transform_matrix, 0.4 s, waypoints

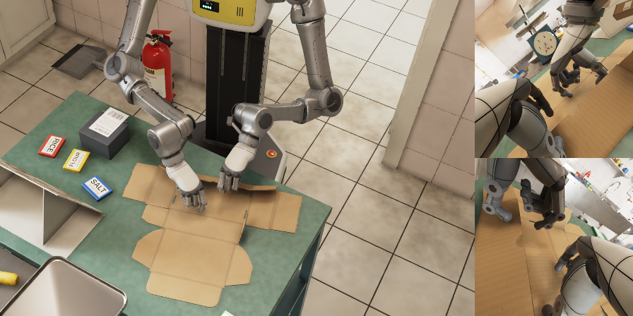R 691 84 831, 3 4 -100, 57 82 4, 40, tips 13 12 124, 16 89 129, 6 47 80, -11 44 71. L 630 179 865, 21 -4 -98, -96 20 -21, 22, tips 15 -24 122, 17 -78 123, 6 -47 80, -11 -43 71. Base. Camera 1778 466 2362, -64 -15 -75, -28 96 5
right matrix: -0.821 0.570 0.026 0.691 0.571 0.820 0.036 0.084 -0.001 0.044 -0.999 0.831; gripper: 0.040; thumb: 0.013 0.012 0.124; index: 0.016 0.089 0.129; middle: 0.006 0.047 0.080; ring: -0.011 0.044 0.071
left matrix: -0.199 -0.958 0.207 0.630 -0.980 0.196 -0.037 0.179 -0.006 -0.210 -0.978 0.865; gripper: 0.022; thumb: 0.015 -0.024 0.122; index: 0.017 -0.078 0.123; middle: 0.006 -0.047 0.080; ring: -0.011 -0.043 0.071
base: 0.000 0.000 0.000

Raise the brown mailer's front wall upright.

right matrix: -0.824 0.566 -0.007 0.686 0.566 0.824 0.002 0.081 0.007 -0.002 -1.000 0.808; gripper: 0.045; thumb: 0.012 0.004 0.125; index: 0.019 0.083 0.131; middle: 0.006 0.047 0.081; ring: -0.011 0.043 0.072
left matrix: -0.208 -0.956 0.205 0.627 -0.978 0.204 -0.039 0.182 -0.005 -0.209 -0.978 0.870; gripper: 0.019; thumb: 0.015 -0.027 0.124; index: 0.017 -0.077 0.123; middle: 0.007 -0.047 0.080; ring: -0.010 -0.043 0.072
